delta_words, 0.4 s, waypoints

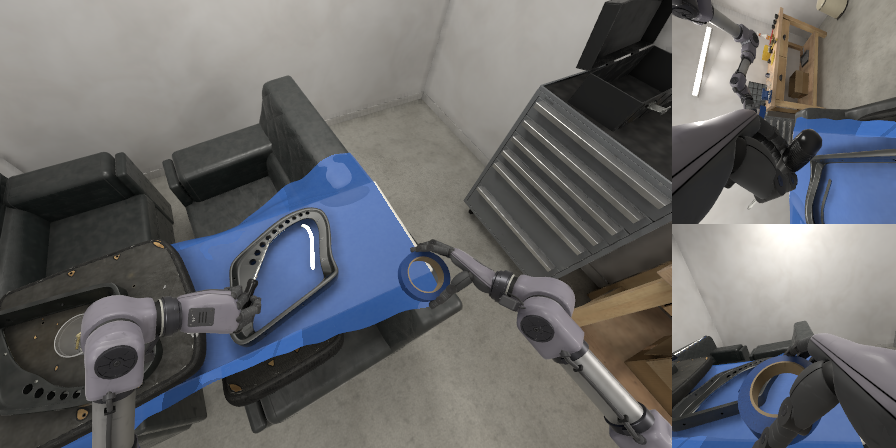R 199 605 223, -77 64 -7, -20 -13 97, 96, tips 16 -15 122, 26 109 121, 5 109 122, -17 115 116, -42 110 98. L -195 598 163, 23 77 59, -96 8 26, 20, tips 15 -30 124, 22 -65 126, 5 -65 125, -12 -43 56, -28 -40 51. Base. Head -8 59. Camera 1701, 0 86 51, 100 0 0

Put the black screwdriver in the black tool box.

R down 1 tipaway 0 close 3t501514504i499493502m500491501r500500500l500500500 L right 0 ccw 1 close 15t501485495i499509498m500508497r500500500l500500500 B530444392
